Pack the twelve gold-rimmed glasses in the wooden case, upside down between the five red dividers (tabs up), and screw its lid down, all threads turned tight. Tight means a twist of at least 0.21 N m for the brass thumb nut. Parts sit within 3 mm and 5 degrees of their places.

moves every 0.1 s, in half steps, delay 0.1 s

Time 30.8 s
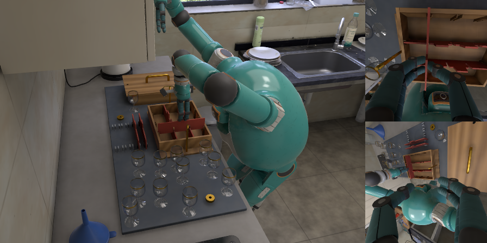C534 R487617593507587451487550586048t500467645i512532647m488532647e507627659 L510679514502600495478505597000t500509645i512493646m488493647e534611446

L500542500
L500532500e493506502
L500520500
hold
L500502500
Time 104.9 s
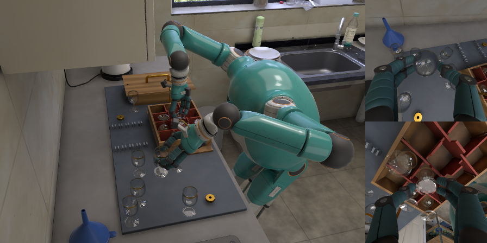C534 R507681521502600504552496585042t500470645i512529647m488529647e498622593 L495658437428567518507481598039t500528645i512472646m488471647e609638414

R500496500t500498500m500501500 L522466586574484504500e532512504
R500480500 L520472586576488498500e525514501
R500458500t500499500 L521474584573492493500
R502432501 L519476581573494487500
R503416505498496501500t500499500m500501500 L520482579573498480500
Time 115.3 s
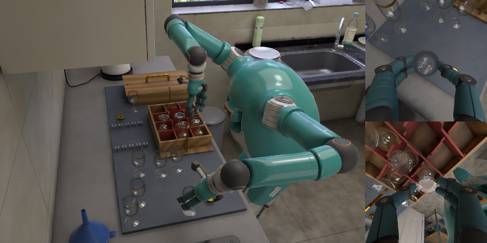C534 R522679525502600500552499586039t500472645i512528646m488527647e500616597 L515688421458580544572500569041t500529646i512472647m488471647e613642414

Lt500489497i500508498m500509498
hold
Ri500497500m500496499
L500496500
R501504498 L500480500
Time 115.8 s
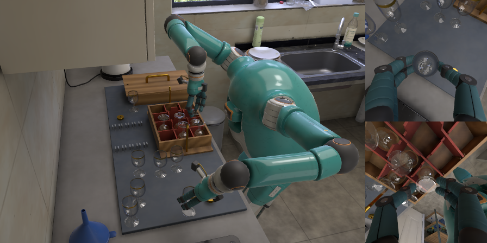C534 R522679525502600500552499586039t500472645i512528646m488527647e500616597 L515688421458580543572500569039t500528645i512472646m488471647e613642414

R501508498 L500458500
R500510500 L500432500
R499508502m500497499 L498412501
Rt500501500i500499500m500499500 L498400508505496497500
R500502500t500499500i500501500m500501500 L500400519514490494500
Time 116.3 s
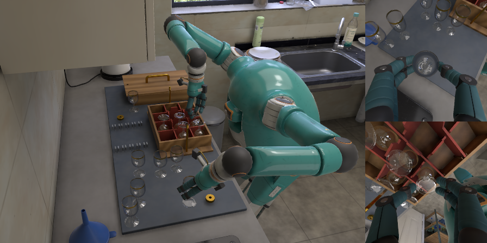C534 R523681524502600500552499586039t500472645i512528647m488527646e500617597 L515674421458580543572500569039t500528645i512472646m488471647e612641414

Rt500498500i500502500m500502500 L500420548533478487500
Rt500497500i500504500m500504500 L501444573550468480500
Rt500497500 L500458588559462476500
R500496500i500502500 L500464590562460475500e521514500
R500480500 L500470590562464469500
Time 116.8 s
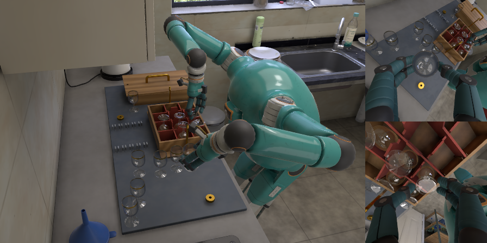C534 R523681524502600500552499586045t500469646i512531647m488530647e500617596 L515654435457568559553466578039t500528645i512472646m488471647e610639414

R500460500 L500472588561470464500
R499436502 L501476586562474460500
R499416504498496499500t500499500m500501500 L501478586561480458500
R495404511491486501500e519470533 L501480586561482456500
R489402522482476505500e518474551 L499482585560484454500
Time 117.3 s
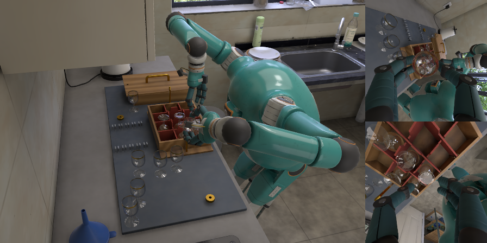C534 R522668525502600499551500586047t500468646i512532647m488531647e503613598 L516646460457543579513416553039t500528645i512472646m488471647e613641414

R487404529475470507500 L499482585559490451500
R486408531473466506500 L499484585555496450500
R482412532473466506500 L498490583554502447500
R482414532472466508500 L498492581552504445500
R484414533472464508500 L498492581553506443500
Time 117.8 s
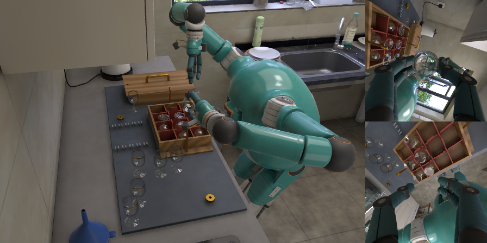C534 R518643531500598478525521594048t500467646i512532647m488532647e505610614 L515642483465515592467406503039t500528645i512472646m488471647e610640414

R484412533473464506500 L500492582550510444500
R482416530475468507500e509504538 L498494581549514444500
R484424526475470507500 L496496580547520443500
R490442520482476505500 L499498579543524442500
R492462514489484503500 L499500579541526441500e411490511
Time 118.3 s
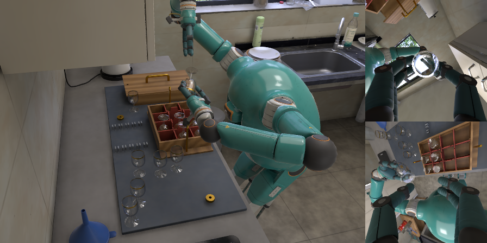C534 R514620539505589455494545589048t500467646i512532647m488532647e507612626 L515640505476487596423443473039t500528645i512472646m488471647e595638413

R496482505 L498500575540526445500
R499494502498498501500 L498500568536524450500
L499500552529518461500
L500498534518512474500
L501500517508506488500
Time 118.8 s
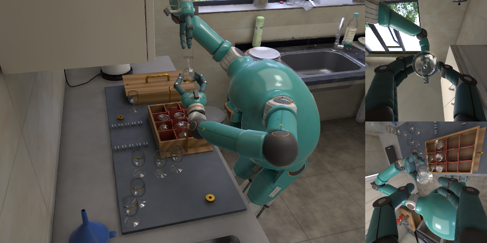C534 R513615541507587450487550586048t500467646i512532647m488532647e507612627 L515639524486464592402494483039t500528645i512472646m488471647e572638417

L500500506503502497500
L500500500
hold
R499504498
R498516493499500498500
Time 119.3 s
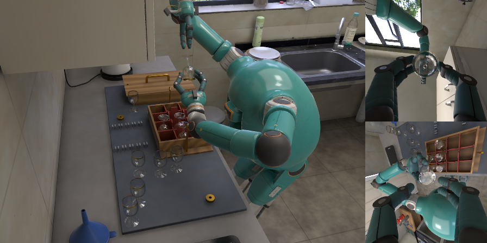C534 R513615541507587450487550586048t500467646i512532647m488532647e507612627 L515639526486461591401500485039t500528645i512472646m488471647e569639417

R497530489497498497500
R496534486
R498530485499500498500t500501500i500499500
R500524485t500504499i500496499m500497499
R502520488t500501500i500499500m500499500
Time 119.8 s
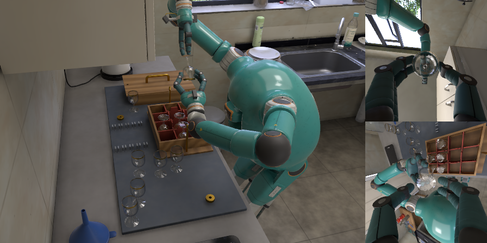C534 R513622537509586449488552585048t500467646i512531647m488532647e504616628 L515639526486461591401500485039t500528645i512472646m488471647e569639417

hold
R501504498i500501500
hold
Rt500505500i500495500m500495500
hold
Rt500505500i500495500
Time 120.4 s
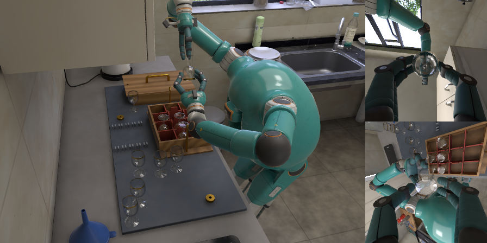C534 R513624536509586449488552585044t500469646i512530647m488530646e504616627 L515639526486461591401500485039t500528645i512472646m488471647e569639417

Rt500501500i500499500m500499500
Rt500504499i500497499m500498499
hold
Rt500505498m500497499
Rt500505499i500497499
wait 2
Lt500495499i500504500m500504499
Lt500499500i500501500m500501500
Lt500502500i500498500m500498500
Lt500503500i500497500m500497500
Lt500504500i500496500m500496500
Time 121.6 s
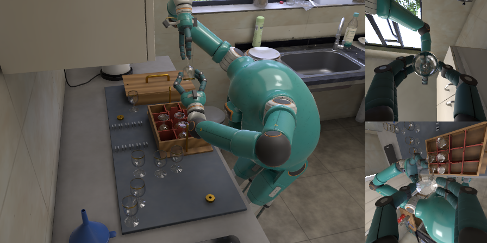C534 R513624536509586449488552585039t500471646i512527646m488528646e504616627 L515639526486461591401500485042t500530646i512471646m488470647e569639417

Lt500506500i500495500m500495500
hold
Lm500498500
hold
hold
L502502486t500503500i500496500m500497500
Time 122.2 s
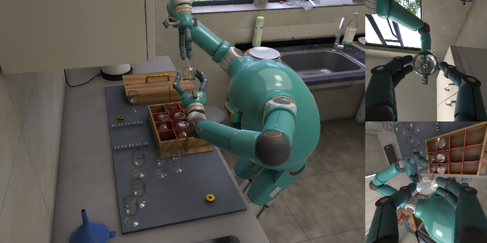C534 R513624536509586449488552585039t500472646i512527646m488528646e504616627 L515639526486461591401500485053t500536646i512466646m488465647e569639417

L506504460
L502502444491494510500
L494500446477482528500
L482498457466472544500t500501500
L476496470461468553500
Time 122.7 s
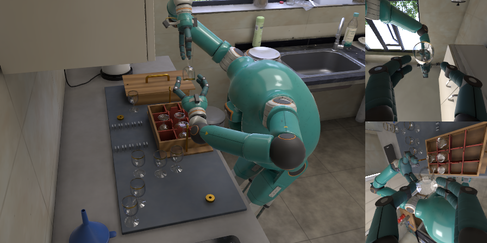C534 R513624536509586449488552585039t500472646i512527646m488528646e504616627 L515640516484467593403489480059t500538646i512462646m488463647e579639415

L473496477458466556500
L473496479455466557500
R496504501502504501500 L474498475453470557500
R486514498509510499500 L474500467450474554500
R476524495516518496500 L473504458445478550500
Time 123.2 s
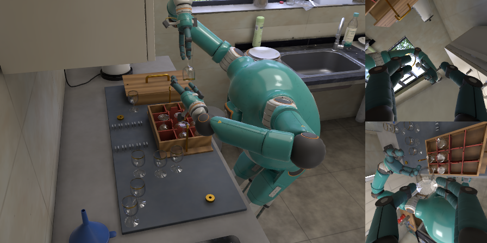C534 R512624536509586449488551585039t500472646i512527646m488528646e504616627 L508640509466492594431434470059t500539646i512462646m488463647e591637414

R467532492520524496500 L473508452441482549500
R462538493522530496500 L476510449439486548500
R460540494525532495500 L474510448439488548500
R458540493526532496500 L474512448436494545500
R456542493526532496500 L473516446433500542500
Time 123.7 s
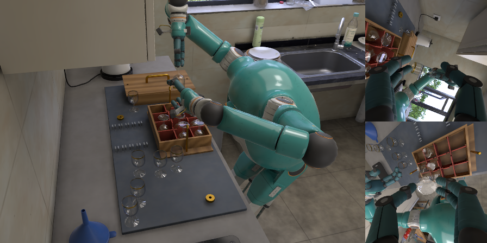C534 R504633535502594465511535593039t500472646i512527646m488528646e503615621 L500642496449520584473404507059t500539646i512462646m488463647e597636414

R457542491526532496500 L471520445430504537500
R457542491526532496500e499492456 L471520445429506533500
R459544492526532497500 L471522445428510530500e483482507
R460546494524530497500 L469524443427516528500
R468552494520524498500 L468526442426522523500
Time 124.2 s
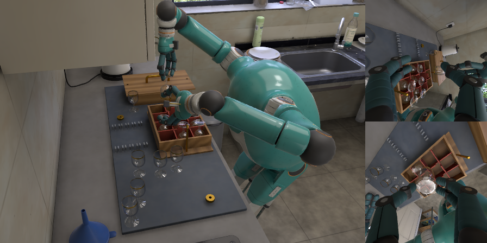C534 R492645533499599489540510591039t500472646i512527646m488528646e502613609 L493647481440549563507424565059t500539646i512462646m488463647e595634414

R478560495513516498500 L466534441428526516500
R488560498506510500500 L466538441428530509500
R496548501 L466546441429532506500
R499530502 L473562452443528503500
R502512501 L480580469461518503500
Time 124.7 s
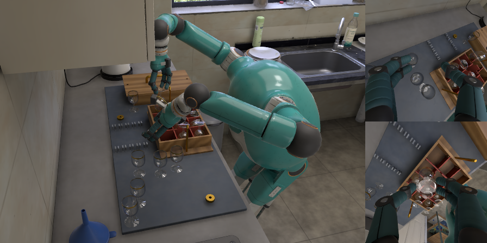C534 R487659533500600500552500585039t500472646i512527646m488528646e499618605 L484657465444575536536482592059t500539646i512462646m488463647e585630417

L490582484480508502500e492506500
R501500498 L495564496
L499536502498500501500
hold
hold
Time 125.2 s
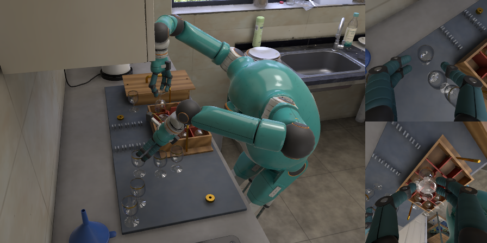C534 R487661533500600500552500586039t500472646i512527646m488528646e499619605 L481675460446580526544500590059t500539646i512462646m488463647e582631416

hold
R499510498501500496500 L486518506
R497522497504500495500 L473534513
R496540499 L469544513
R498550499 L471540512t500497500i500503500m500503500
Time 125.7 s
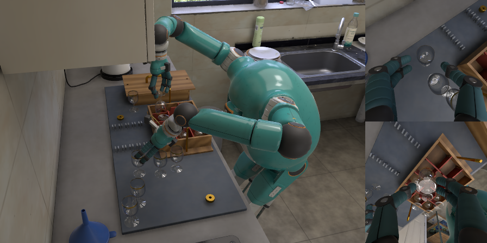C534 R487664533502600501552498586039t500472646i512527646m488528646e498620604 L478679461446580526544500590059t500539646i512462646m488463647e579632417

R499556502 L476534511t500496500
R500554500 L483524509t500497500m500503500
R500546500 L490514505t500495500i500505500m500505500
R500532500 Lt500495500i500505500m500505500
R500516500 Lt500495500i500505500m500505500
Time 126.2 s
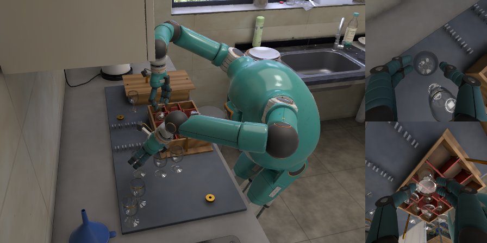C534 R487677533502600502552498586039t500472646i512527646m488528646e495626606 L472687464446580526544500590053t500535646i512465646m488466647e573633418

Lt500495500i500505500m500506500
Lt500495500i500505500m500506500
Lt500495500i500505500m500506500
Lt500499500i500505500m500501500
Lt500496499i500501500m500503499
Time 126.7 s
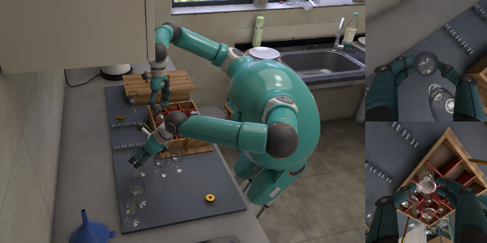C534 R487679533502600502552498586039t500472646i512527646m488528646e495627606 L472687464446580526544500590040t500530646i512472647m488472647e573633418

Lt500492498i500504499m500506498
Lt500488496i500506498m500509497
R500500500 Lt500489497i500507498m500508498
Lt500489497i500507498m500509498
Li500508498
R502504501
R502508501e502496501 L500496500
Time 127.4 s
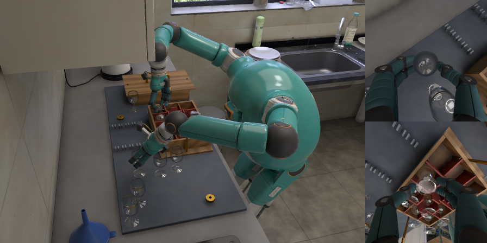C534 R487679533502600502552498586039t500472646i512527646m488528646e495627606 L472687464446580526544500590038t500528645i512472646m488473647e573633418

R500510500 L500480500
R500508500t500504499i500497500m500498500 L500458500
Rt500501500i500499500m500499500 L500430500e504478507
Rt500499500i500501500m500501500 L500410500502500499500e503474509
R500500500t500498500i500502500m500502500 L505400506507498498500e503474509
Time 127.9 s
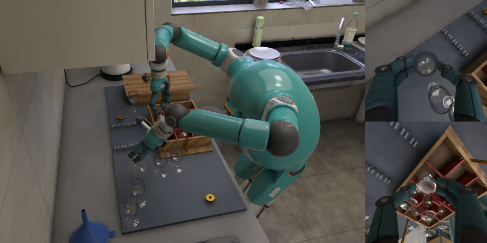C534 R487681533502600502552498586040t500471646i512528647m488528646e495627606 L472676464446580526544500590038t500528645i512472646m488473647e574629419

Rt500497500i500503500m500503500 L509402513515494498500
L522418530536482498500
R500498500t500498500 L535442544557472497500
R502480499i500501500 L541458552567468493500
R502458499 L540466554569468492500
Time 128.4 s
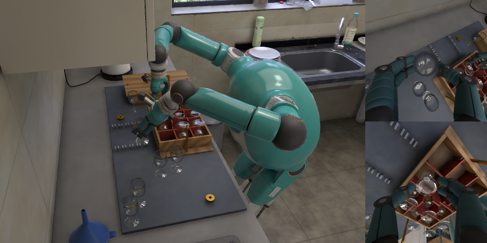C534 R487681533502600502552498586046t500468646i512531647m488531646e495627606 L477655470443572540533476591038t500528645i512472646m488473647e578628419

R502434501499498502500 L540470554569472486500
R503416503498496501500t500499500i500501500m500501500 L541474552571478480500
R519404506489486503500 L539476552570484475500
R532402512482476505500 L537478551569490471500
R543406517475470505500 L535480550570494469500
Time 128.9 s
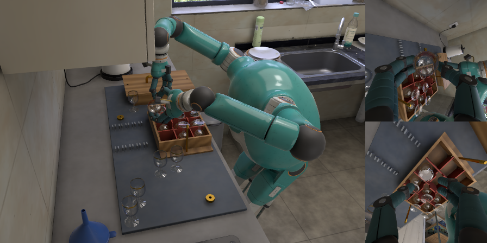C534 R490660533500600496545504589048t500467646i512531647m488532646e499618609 L489646486441545567502418557038t500528645i512472646m488473647e591633415

R547410518473466506500 L535484550569494467500
R547412516473466506500e522480551 L533486550564500461500
R547412516473466506500 L534486548561506456500
R547412516471464506500 L532488547560510454500
R547412516472464504500 L532490547560514454500e487502500
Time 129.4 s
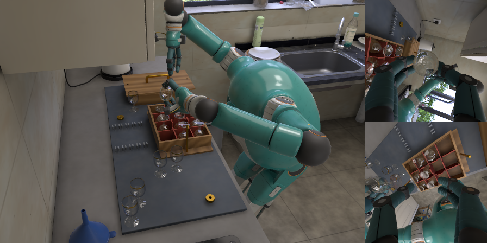C534 R501638537499596473519526595048t500467646i512532647m488532646e504614620 L497642499450520584471404506038t500528645i512472646m488473647e593636414

R545416516474466504500 L532492547558516453500
R540424514475470505500 L532492547557516450500
R530442511482476505500 L530496547552522447500
R521462506489484503500 L528498546548528446500
R510482503494492500500 L526500544545532447500
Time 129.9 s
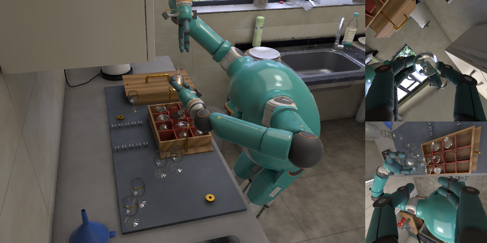C534 R512617540506588453490548587048t500467646i512532647m488532646e507612626 L506639512466492594430435469038t500528645i512472646m488473647e587637414

L526500544544532446500
L526500544541532448500e445510510
L526502539535530452500
L520502531528522464500
L513502521520514477500
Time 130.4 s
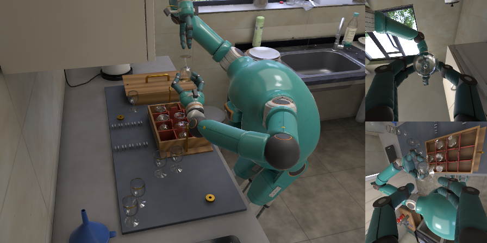C534 R513615541508587450487550586048t500467646i512532647m488532646e507612627 L513639523484467593403488479038t500528645i512472646m488473647e573640416

L506500508510508488500
L503500503
hold
hold
R497514495499498498500
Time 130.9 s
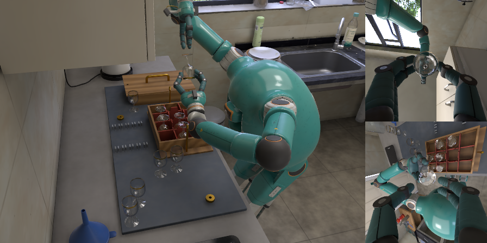C534 R513615541508587451487550586048t500467646i512532647m488532646e507612627 L515639526486461591401500485038t500528645i512472646m488473647e569642416

R495528488495498494500
R494532486495498494500
R497526489t500501500i500499500e496510507
R501522490t500505499i500497499m500497500
R503518489t500501500i500499500m500500501
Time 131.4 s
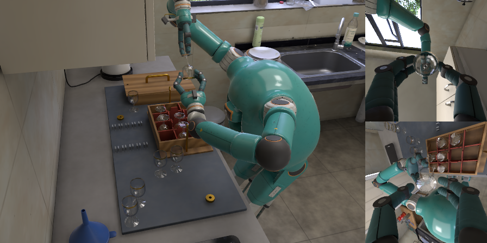C534 R512621538511585449488552584047t500467646i512531647m488532646e505616628 L515639526486461591401500485038t500528645i512472646m488473647e569642416

Rm500499500
R499504498
hold
Rt500505500i500495500m500495500
hold
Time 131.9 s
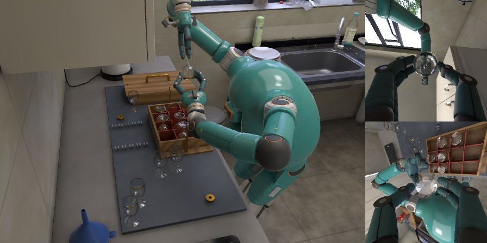C534 R512623537511585449487552584045t500468646i512531647m488530647e504616628 L515639526486461591401500485038t500528645i512472646m488473647e569642416

Rt500505500i500495500m500495500
Rt500501500i500499500m500499500
Rt500505498i500497499m500497499
hold
Rt500506499m500496499
Rt500505499i500496499
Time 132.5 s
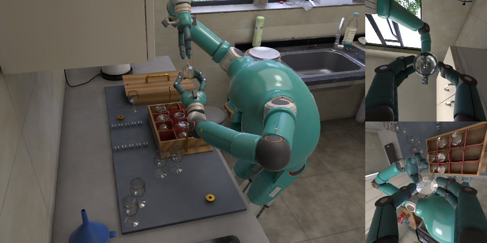C534 R512623537511585449487552584039t500472646i512527647m488528647e504616628 L515639526486461591401500485039t500529645i512472646m488473647e569642416

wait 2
Lt500495499i500504499m500504499
Lt500499500i500501500m500501500
Lt500502500i500498500m500498500
Lt500503500i500497500m500497500
Lt500504500i500496500m500496500
Lt500505500i500494500m500494500
hold
Lt500503500i500497500
hold
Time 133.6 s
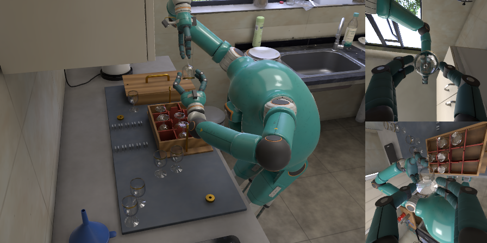C534 R512623537511585449487552584039t500472646i512527647m488528647e504616628 L515639526486461591401500485051t500535646i512466646m488467647e569642416

hold
L502500486t500504500i500496500m500497500
L506504460
L503506436491494510500t500503500i500497500m500497500
L494504425477486528500
